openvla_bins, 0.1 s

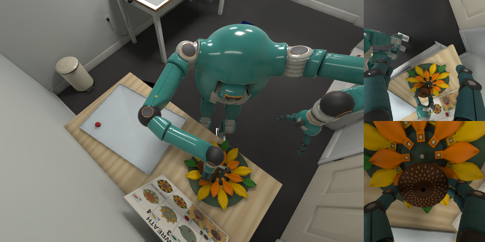R 134 231 836, 5 42 90, -35 85 -38, 98, tips 0 -60 146, 12 54 147, -12 55 147. L 439 53 674, 6 42 90, 24 87 -42, 126, tips 0 75 145, 12 -74 147, -12 -74 147. Base. Camera 1711, -5 -43 -90

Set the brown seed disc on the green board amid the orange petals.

137 131 126 128 128 128 167 128 128 128 128 128 128 128 128 128 128 128 128 128 128 128 255 128 128 128 128 128 128 128 128 128 128 128 128
